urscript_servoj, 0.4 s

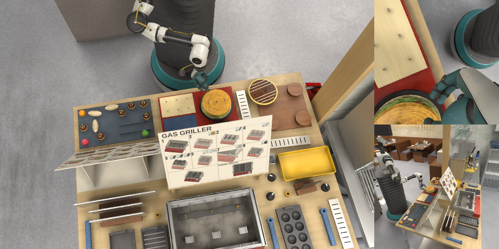R joints -7 58 104 54 -85 -146, 385 -520 82, 64 -25 -72, -67 28 -69, 30, tips 15 24 124, 24 70 125, 6 69 126, -10 40 65, -22 39 57. Torso joints 413. Base. Camera 701 -1223 1538, -19 32 -93, 88 47 -2
servoj([-0.1144, 1.0073, 1.8201, 0.9406, -1.4805, -2.5480])
rq_move(174)
set_thumb([0.015, 0.024, 0.124])
set_index([0.024, 0.070, 0.125])
set_middle([0.006, 0.069, 0.126])
set_ring([-0.010, 0.040, 0.065])
set_little([-0.022, 0.039, 0.057])
set_torso([0.413])
set_base([0.000, 0.000, 0.0000])

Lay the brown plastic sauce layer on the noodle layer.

servoj([-0.2628, 1.1670, 1.9117, 1.0153, -1.3133, -2.4309])
set_index([0.023, 0.070, 0.125])
set_middle([0.006, 0.070, 0.125])
set_ring([-0.010, 0.040, 0.066])
set_little([-0.021, 0.039, 0.060])
